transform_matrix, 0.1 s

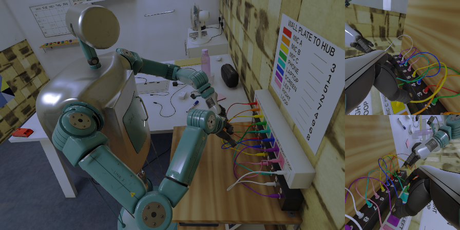R 514 -78 225, 64 -9 -76, 0 99 -12, 25, tips 16 19 107, 16 75 108, 7 43 74. L 512 95 177, 64 9 -76, 0 99 12, 24, tips 16 -20 107, 16 -75 108, 7 -43 74. Base. Camera 408 -623 778, -15 78 -60, 99 7 -15
right matrix: -0.766 -0.002 0.643 0.514 -0.079 0.993 -0.091 -0.078 -0.638 -0.120 -0.760 0.225; gripper: 0.025; thumb: 0.016 0.019 0.107; index: 0.016 0.075 0.108; middle: 0.007 0.043 0.074
left matrix: -0.767 0.002 0.642 0.512 0.078 0.993 0.090 0.095 -0.638 0.119 -0.761 0.177; gripper: 0.024; thumb: 0.016 -0.020 0.107; index: 0.016 -0.075 0.108; middle: 0.007 -0.043 0.074
base: 0.000 0.000 0.000

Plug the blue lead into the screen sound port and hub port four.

right matrix: -0.767 -0.002 0.642 0.474 -0.080 0.993 -0.092 -0.098 -0.637 -0.122 -0.761 0.234; gripper: 0.029; thumb: 0.015 0.016 0.108; index: 0.016 0.078 0.108; middle: 0.007 0.043 0.075
left matrix: -0.768 0.002 0.640 0.465 0.078 0.993 0.090 0.105 -0.635 0.120 -0.763 0.200; gripper: 0.029; thumb: 0.015 -0.016 0.107; index: 0.016 -0.078 0.107
